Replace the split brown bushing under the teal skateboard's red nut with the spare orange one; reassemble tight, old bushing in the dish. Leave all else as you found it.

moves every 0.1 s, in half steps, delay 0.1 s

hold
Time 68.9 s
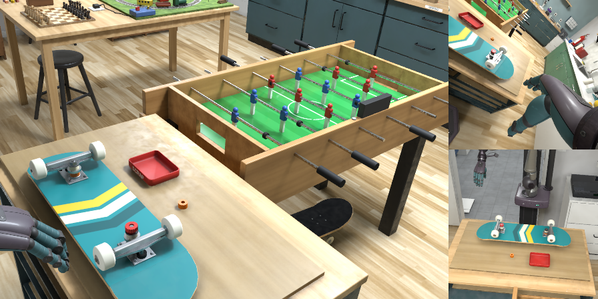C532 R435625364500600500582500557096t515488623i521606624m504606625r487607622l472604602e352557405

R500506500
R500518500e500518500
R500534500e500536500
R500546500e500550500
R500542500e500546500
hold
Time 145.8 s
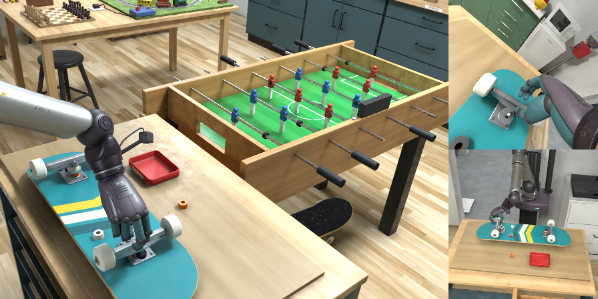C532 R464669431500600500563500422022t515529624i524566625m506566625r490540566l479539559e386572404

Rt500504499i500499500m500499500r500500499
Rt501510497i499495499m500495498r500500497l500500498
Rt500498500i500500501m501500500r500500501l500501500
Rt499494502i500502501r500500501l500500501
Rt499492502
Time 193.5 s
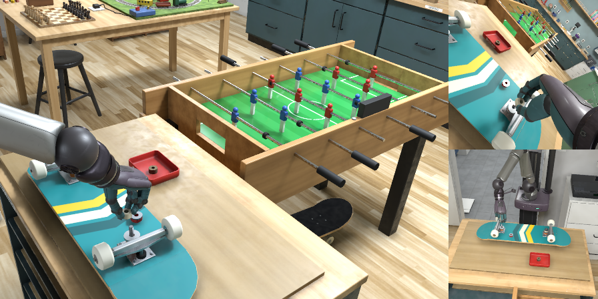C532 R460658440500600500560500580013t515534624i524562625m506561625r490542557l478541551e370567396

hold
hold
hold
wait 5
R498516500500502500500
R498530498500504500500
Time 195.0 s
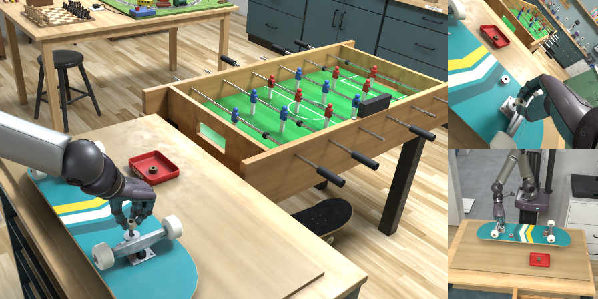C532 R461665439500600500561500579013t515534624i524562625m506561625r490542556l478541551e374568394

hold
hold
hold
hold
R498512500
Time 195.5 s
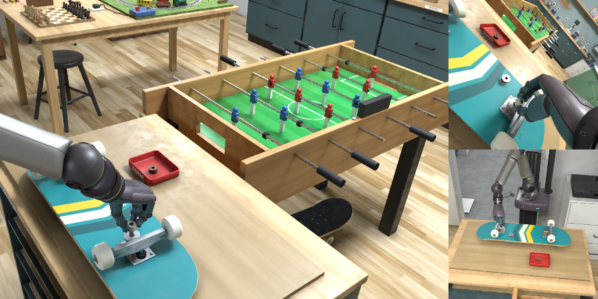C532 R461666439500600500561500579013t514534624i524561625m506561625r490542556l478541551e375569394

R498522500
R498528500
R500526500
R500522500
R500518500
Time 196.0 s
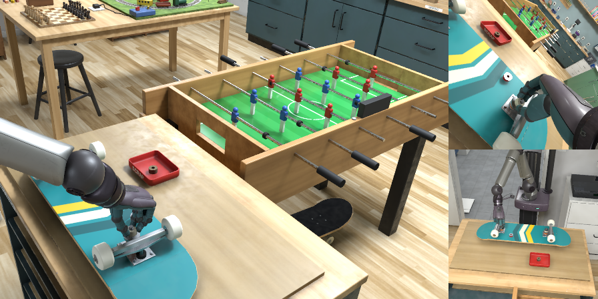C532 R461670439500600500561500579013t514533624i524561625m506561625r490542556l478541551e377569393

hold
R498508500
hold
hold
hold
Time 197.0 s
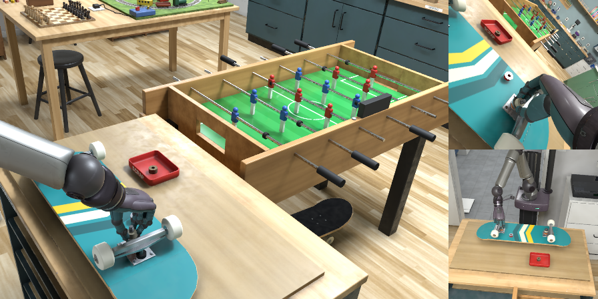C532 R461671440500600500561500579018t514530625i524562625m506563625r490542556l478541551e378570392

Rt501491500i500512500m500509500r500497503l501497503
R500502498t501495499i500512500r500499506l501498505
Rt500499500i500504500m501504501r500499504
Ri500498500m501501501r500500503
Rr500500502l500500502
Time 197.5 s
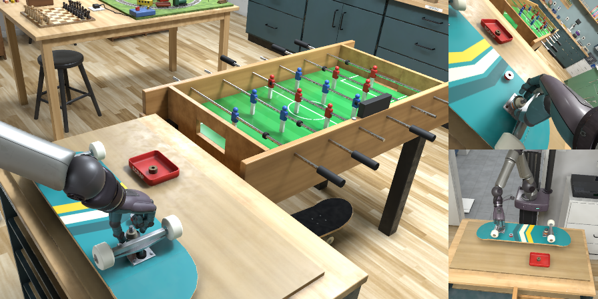C532 R461672439500600500561500579035t515522624i524573625m506572625r490540562l479539556e378570392

R498488500m500499500r500500502
R498470500r500500502l500500502
R497452504r500500502
R498442510r500500502l501500502
R496448534
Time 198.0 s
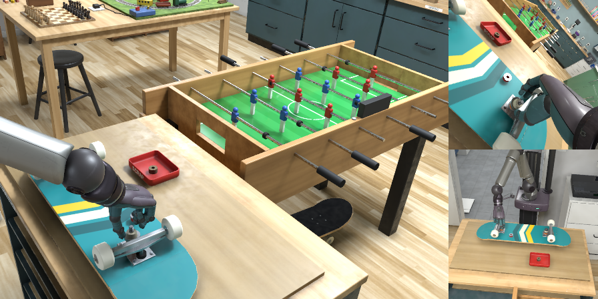C532 R461666440500600500561500579034t515523625i524571625m507571625r490540565l479539559e375569394

R495464566500500498500l500500501
R494488596502500498500
R494512610
R494530600502500498500
R494540572
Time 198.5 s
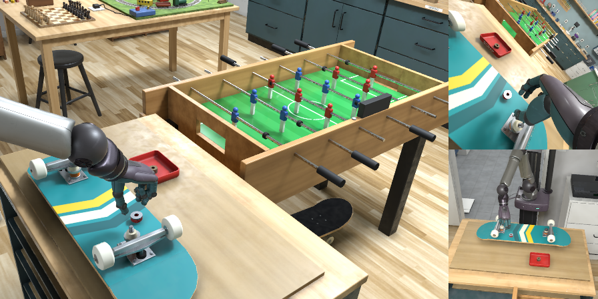C532 R460664454501600501561499579034t515523625i524571625m507571625r490540566l478539560e375568398

R497536540
R497522518
hold
hold
R498500500
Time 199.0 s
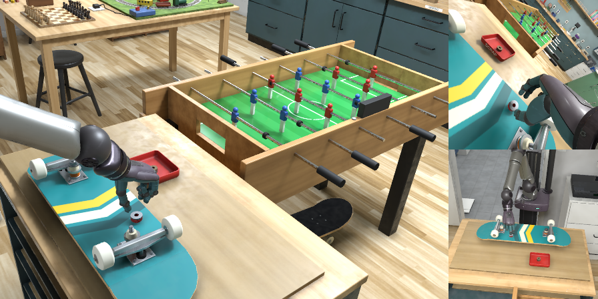C532 R460669462501600501561498579034t515523625i524571625m507571625r490540566l478539560e381570400

hold
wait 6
R498512498t500498500i500502500m500502500
R501526496
R501540496m500501500
R500542498
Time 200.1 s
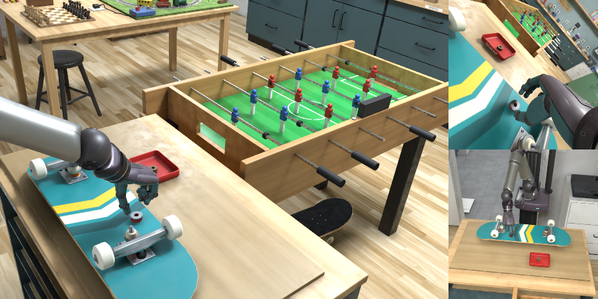C532 R460671462501600501561498579037t515521625i524573625m507573625r490540566l478539560e382570400

R498536500
R498528500
hold
R498508498
hold
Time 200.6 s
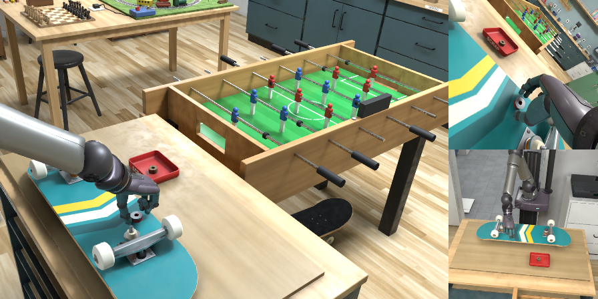C532 R460677461501600501561498579037t515521625i524573625m507573625r490540566l478539560e387572399

hold
hold
Rt500506500i500496500m500495500
hold
Rt500506500i500496500m500495500
Rt500505500i500496500m500495500
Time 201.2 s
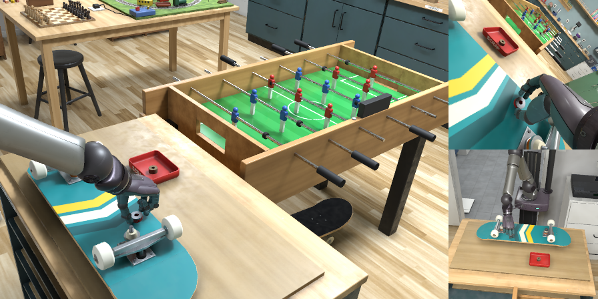C532 R460678461501600501561498579028t515526625i524569625m507568625r490540566l478539560e387573399

Rt500505500i500496500m500495500
Rt500505500i500496500m500495500
Rt500501499i499500500m500499499
Rt501505499i499499500m500498499r500500499l501501499
R498498500m500499499r500500498l501501498
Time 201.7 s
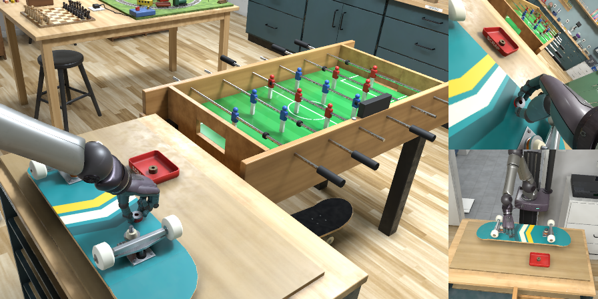C532 R460678461501600501561498579022t515529625i523567625m507564625r490540566l479539559e387573399

R498490500t500505499i500498500m500498500r500500497l500500497
R498480498i500497499l500500498
R499460494
R498442486r500501499l500501499
R500426462
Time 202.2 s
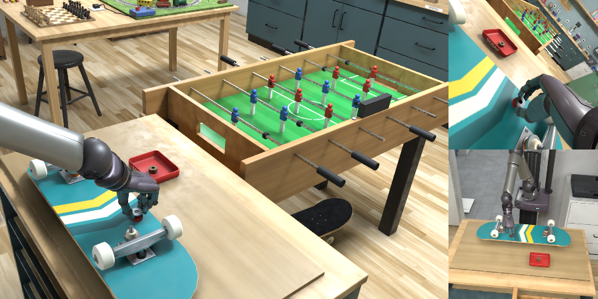C532 R460673461501600501561498579021t515529625i524566625m507564626r490540563l479540557e384571399

R501420433
R503430407500500502500
R503448395
R503468407498500502500
R502482427498500502500
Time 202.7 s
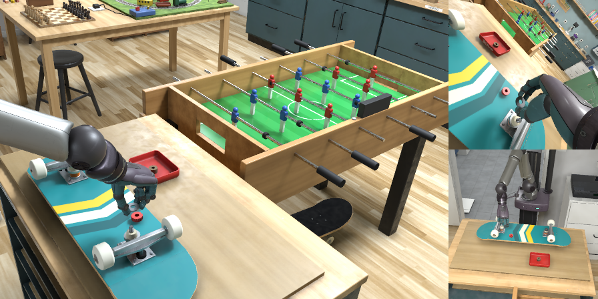C532 R461662447501600501561499579021t515529625i524566625m507564626r490541562l478540556e374568397

R502492454
hold
hold
hold
hold
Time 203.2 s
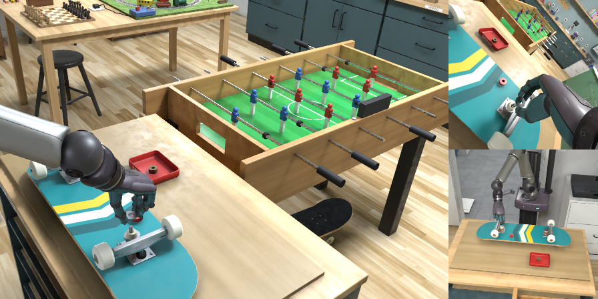C532 R461660440500600500562500579021t515529625i524566625m507564626r490541562l478540556e372568395

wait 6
R498516498t501504499i500498500m499497499r500500499
R498530498
R497538495
R498536498
R498528498
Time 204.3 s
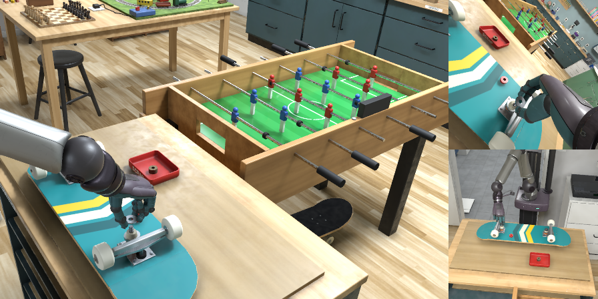C532 R461664439500600500562500579021t515529625i524566626m506564626r490541561l478540556e374568394

R498522498
R498514500
R498508500
hold
hold
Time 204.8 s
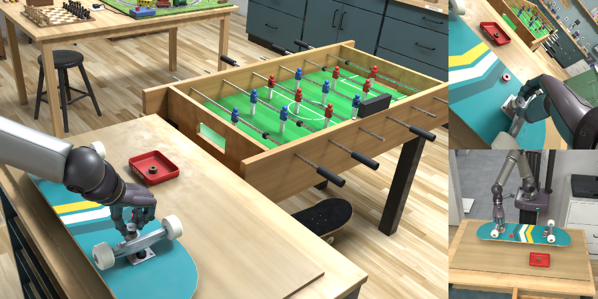C532 R461668439500600500562500579021t515529625i524566626m506563626r490541561l478540556e376569393

hold
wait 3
R498498500
hold
hold
R498504500
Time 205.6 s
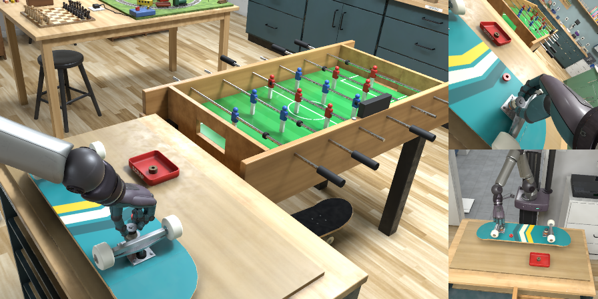C532 R461668439500600500562500579021t515529625i524566626m506563626r490541561l478540556e376569393

R498508500
R498512500
R498512500
R498510500
Rt499504499m501498499
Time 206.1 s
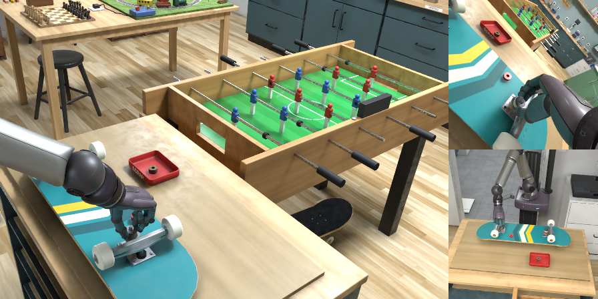C532 R461670439500600500562500579021t515529625i524566626m506563626r490541561l478540556e377569393

hold
hold
hold
Rt501502500i500499500m500499500
Rt501500500i500501500m499500500
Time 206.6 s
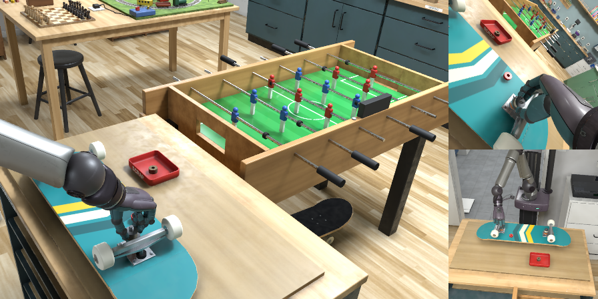C532 R461671439500600500562500579021t514529625i524566626m507564625r490541561l478540556e377570393

Rt500498500i500502500m500502500
Rt500496500i500504500m500504500
Rt500492500i500507500m500509500r500500501l500500501
Ri500505500r500500502l500500502
Rt501496500m500504500
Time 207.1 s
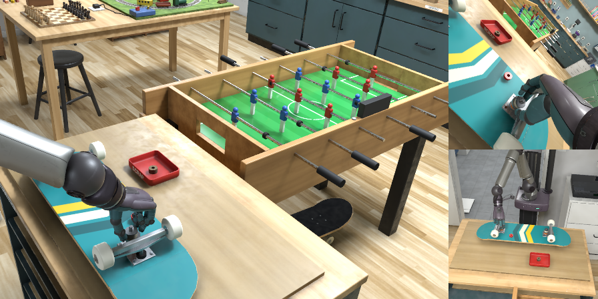C532 R461671439500600500562500579036t514521625i524573626m506572626r490541562l478540557e377570393

Rr500500502
Rr500500502l500500501
hold
R498488500r500500502
R498468500l501499501
R497454504500494500500
R498450514500480500500
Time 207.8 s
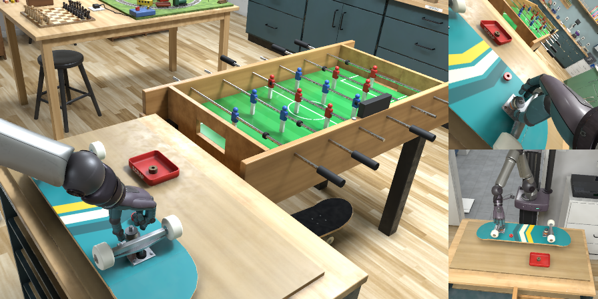C532 R461668439500600500561500579038t515520625i524573626m506573626r490541566l479540559e375569394

R497460530500456500500
R498474550500428500500
R497488568500404500500
R495500578502388500500
R495512580502386500500
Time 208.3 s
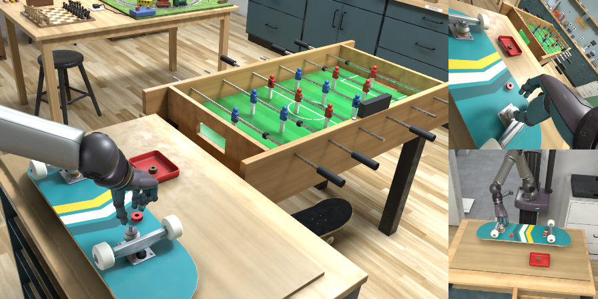C532 R461662448500600500527500596038t515520625i524573626m506573626r490541566l479539559e386573390

R495526576502390500500
R495536564500410500500
R497542544500436500500
R496536526500464500500
R496524512
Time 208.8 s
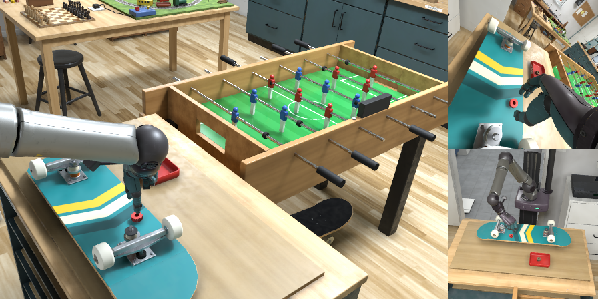C532 R460668461500600500464500593038t515520625i524573626m506573626r490541566l479539559e406585391

R497512504500494500500
hold
hold
hold
hold
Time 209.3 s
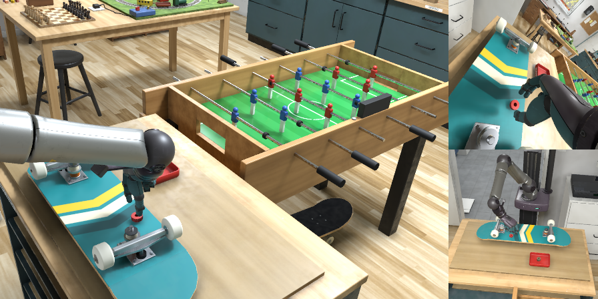C532 R460670462500600500460500592038t515520625i524573626m506573626r490541566l479539559e407586391

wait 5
R498512502t500501500i500499500
R499526504
R499538504
R500540502
R498536500
R498528498
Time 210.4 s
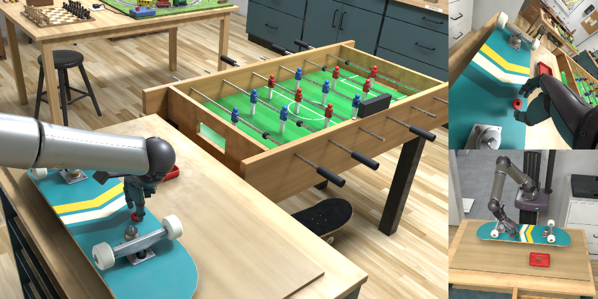C532 R460676462500600500460500592037t515521625i524572626m506573626r490541566l479539559e409588391

R498516500
R498508500
hold
hold
hold
Rt500506500i500494500m500494500
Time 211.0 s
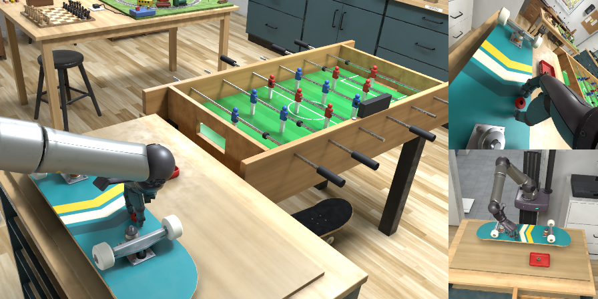C532 R460679462500600500460500592037t515521625i524572626m506573626r490541566l479539559e411589391

hold
Rt500506500i500494500m500494500
Rt500506500i500494500m500494500
Rt500505500i500494500m500494500
Rt500503500i499493500m500494500
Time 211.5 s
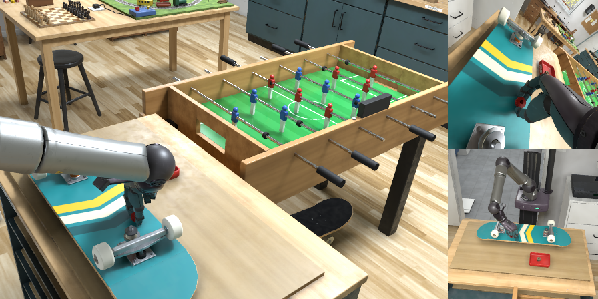C532 R460679462500600500460500592020t515529625i524563626m506564626r490541566l479539559e411589391

Rt500505499i499498499m500498499
Rt501511497i499497498m500497498r500500498l500500498
Rt502515495i499496498m500496497r500500497
Rt501513496i499494498m500495497l501500497
Rm500494497r500500497
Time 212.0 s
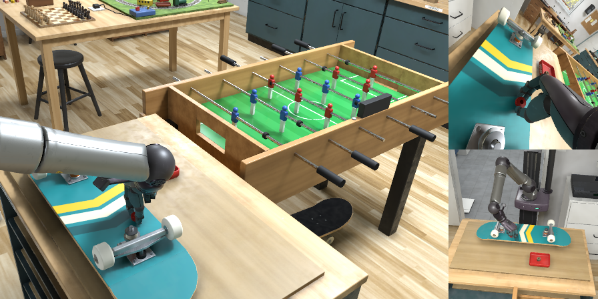C532 R460679462500600500460500592018t515531624i524563626m506564625r491541564l479539557e411589391

R498490498t501511497r499500497l501500498
R498480498500498500500l500500498
R499464496500496500500r500500497l500500498
R499448492500488500500
R499432480500472500500r500501497l500501498
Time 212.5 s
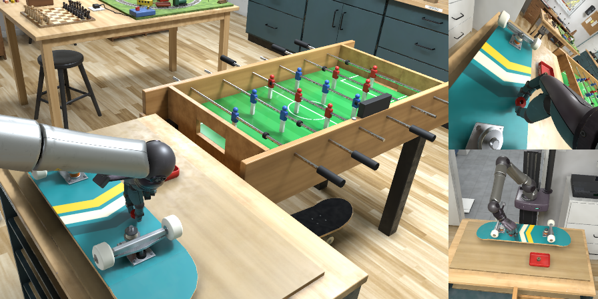C532 R460675462500600500458500591018t515530624i524563626m507564625r490540560l479539554e409588391

R500422465500452500500
R500424449500432500500
R502434438500416500500r500501498l500501499
R502450429500406502500
R502462425500400502500
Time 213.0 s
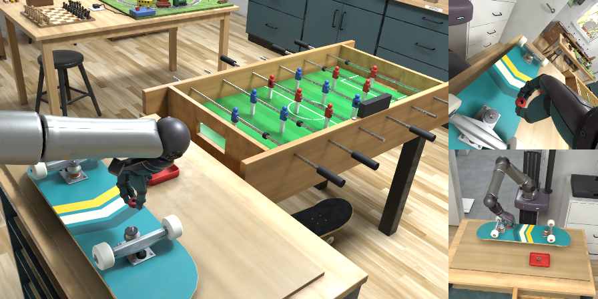C532 R461661453501600500424500565018t515530624i524563626m507564625r490542557l478541552e412590391

R502474429500404502500r499501499l500501499
R501482435500412502500
R500488449498430502500
R500494464498448500500
R500498478498468500500
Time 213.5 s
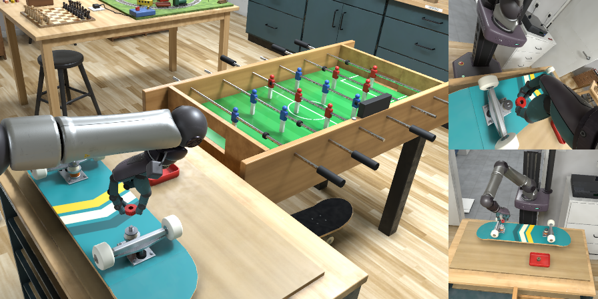C532 R461658441500600501401500515018t515530624i524563626m507564625r489543556l478542551e416595393

hold
hold
hold
hold
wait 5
R496510499
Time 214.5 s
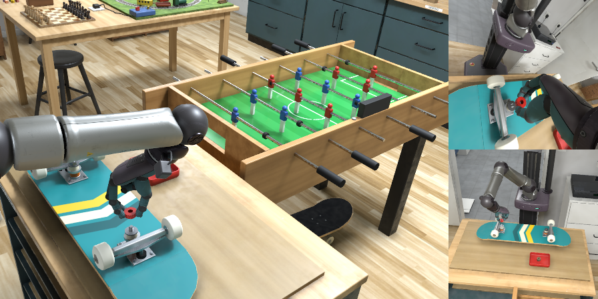C532 R461658440500600500400500508018t515530624i524563626m507564625r489543556l478542551e417595393

R496524499
R496534499
R498534500
R498530500
R498522500
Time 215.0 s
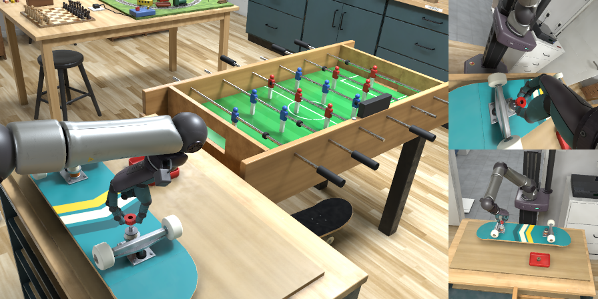C532 R461663440500600500400500508018t515530624i524563626m507564625r489543556l478542551e418596393

R498518500
R498514500
R498510500
hold
hold
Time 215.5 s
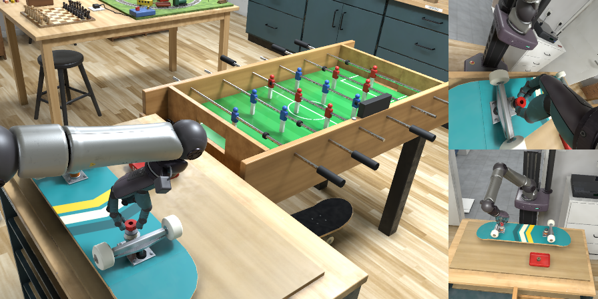C532 R461666440500600500400500508018t515530624i524563625m507564625r489543556l478542551e418597393

hold
R498500500500506500500
R498500500500518500500
R496500499500540500500
R496500499500562500500
R496500499500592500500e461472451
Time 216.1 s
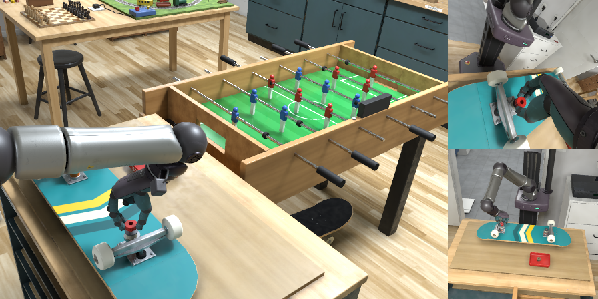C532 R461666440500600500402500520018t515530624i524562625m507563625r489543556l478542551e418597392

R498500500500618500500
R498500500502638500500
R498500500502646500500m499495499
R498500500502650500500
R498500502500650500500
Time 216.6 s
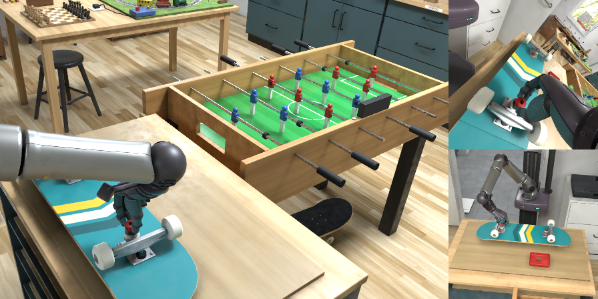C532 R461666440500600500456500590018t514530624i524562625m506563625r489543556l478542551e402585382

R498500502500650500500
R498500502500650498500
R498500500500650498500
R498500498500646498500
R498500498500626498500
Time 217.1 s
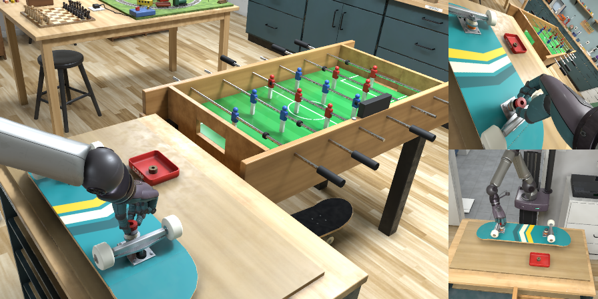C532 R461667440499600500552501585018t513529624i524561625m506563625r489543556l478542551e378570391

R498500498500604498500
R498500500500586498500
R498500500498576498500
R498500500498572498500
R498500500498568498500
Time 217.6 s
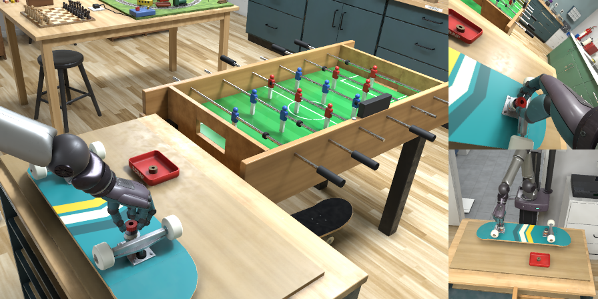C532 R461667440499600500590501543017t514530624i524562625m506563625r489543556l478542551e368566402

R498500500500566500500t504512497
R498500500498566500500
R498500500498572500500
R500500500496582499500
R500500500496592497500
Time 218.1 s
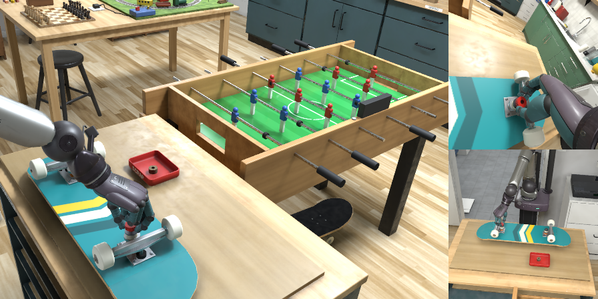C532 R461667440499600501600501492017t514531624i524563625m506564626r489543556l478542551e365566411

R500500498496606497500
R500498498496622499500
R500500498496636499500
R500500500496644499500
R500500500496648499500
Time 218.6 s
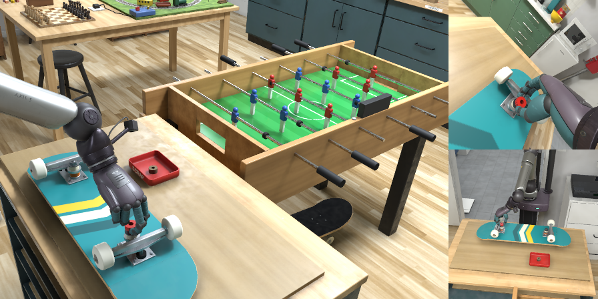C532 R461667440500600502563501423017t515530624i524562625m506563625r489543556l478542551e374570423

R498498500496650501500
R498498500498650502500e598562571
R498500500497650504500
R498500500499650504500
R498500500499648504500
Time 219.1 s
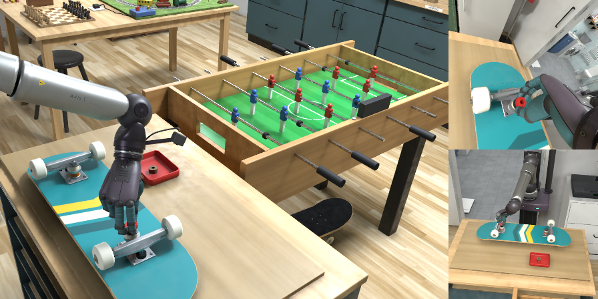C532 R461667440501600501468501405017t515530624i524562625m506563625r489543556l478542551e391581436

R498498500499624504500
R498498500499582504500
hold
hold
R498498500500504500500
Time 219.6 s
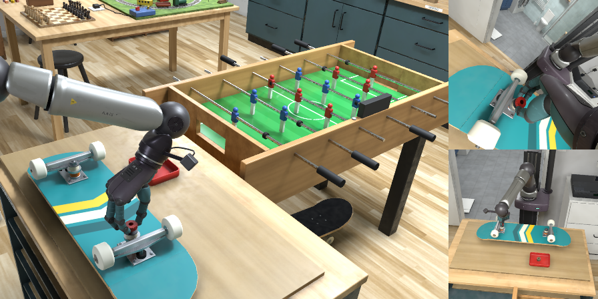C532 R461667440500600500423500436018t515530624i524562625m506563625r489543556l478542551e400587438

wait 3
Rt501506498i499497499m500498499
R498500500500498500500t500499500i500499500m500499500
R498500500500494500500t500498500i500502500m500502500
R498500500500484500500t500496500i500504500m500504500
R498500500500466500500t500494500i500507500m500507500r500499502l500499501
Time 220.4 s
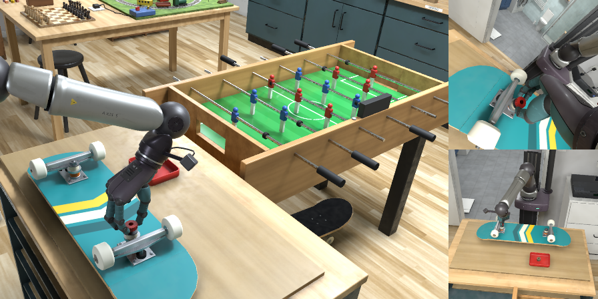C532 R461667440500600500425500434023t515528624i524565626m506565626r489543556l478542551e400587438

R498498498500444500500t500496500i499506500r501497503l501498505
R498498498500412500500i499503500m500502500r500498506l500499503e455466491
R498498498500384500500l501499505
R498498498500364500500i500499500m501500500r500500503l501499504
R498498498500354500500r500500502
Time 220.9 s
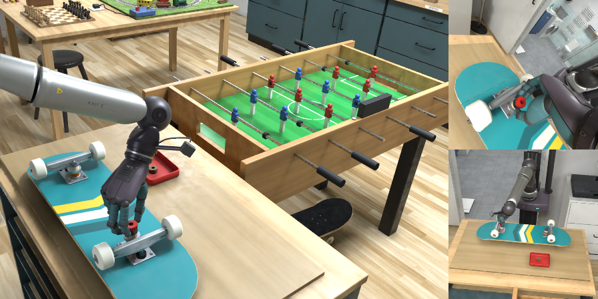C532 R461667440500600500473500404032t515524624i523570626m506570626r490540562l478540557e391580436

R498498498500350500500r500500502l500499502
R498498500500348498500r500500502
R498498500500348498500r500500502l500500501
R498498500500350498500
R498500500500354498500r500500501
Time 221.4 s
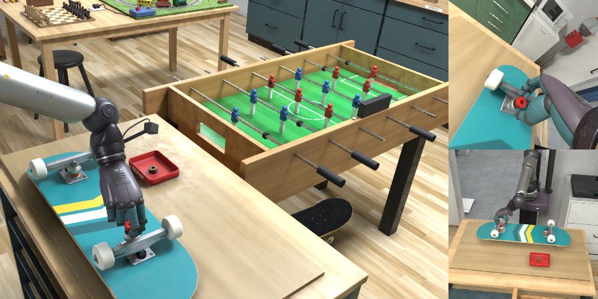C532 R461667440499600501567501426031t515524624i524570626m507570626r490540565l478539559e374569423

R498500500500358498500
R496498499500378498500
R498496498500400498500
R499496496500418498500
R501496496502428498500
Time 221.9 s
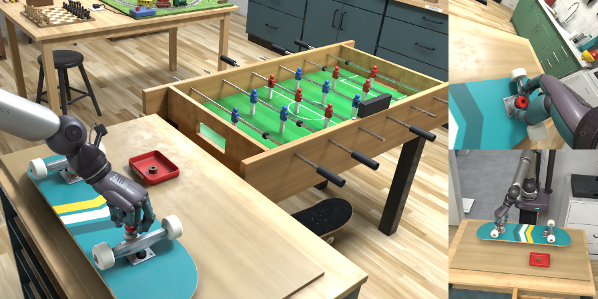C532 R461667440499600500600501491031t515524624i524570626m507570626r490540566l478539559e366566413

R501498496502432498500
R503498496502434498500
R501498496500434498500
R500498498500434498500
R500498498500432498500e531508448
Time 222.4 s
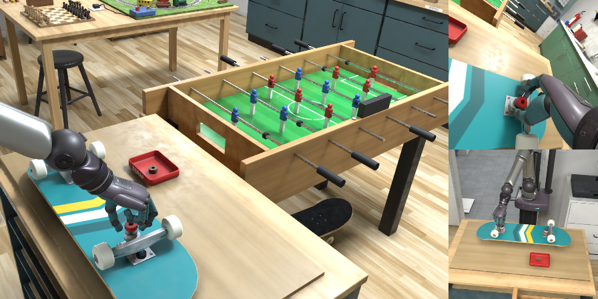C532 R461667440499600500593501536031t515524624i524570626m507570626r490540566l478539559e366566406

R500498500502420498500
R500496500502404498500
R500496498502386498500
R500496498504370499500
R500496498504358499500
